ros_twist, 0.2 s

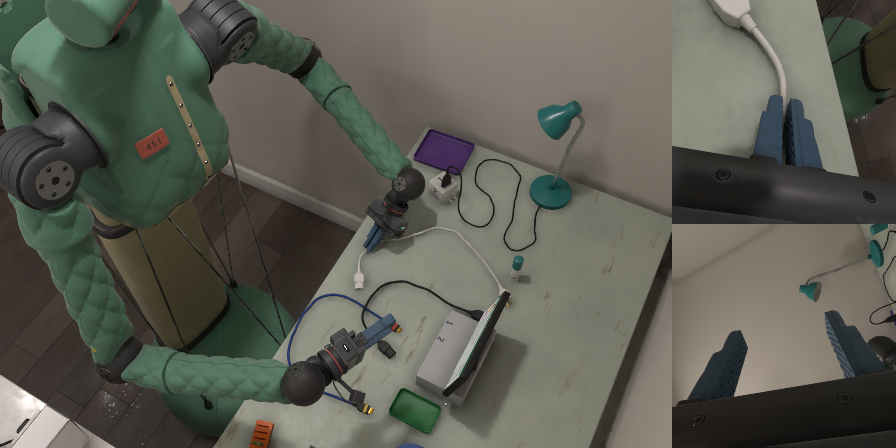R 683 36 323, 27 96 4, -20 10 -97, 69. L 407 326 17, -14 -63 -76, -98 21 0, 5. Camera 1088 -504 1663, -40 41 -82, 77 63 -6

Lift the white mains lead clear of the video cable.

right_twist: {linear: {x: 0.000, y: 0.000, z: 0.000}, angular: {x: 0.00, y: 0.00, z: 0.00}}
right_gripper: {position: 0.069}
left_twist: {linear: {x: 0.001, y: -0.002, z: 0.001}, angular: {x: 0.00, y: 0.00, z: 0.00}}
left_gripper: {position: 0.000}
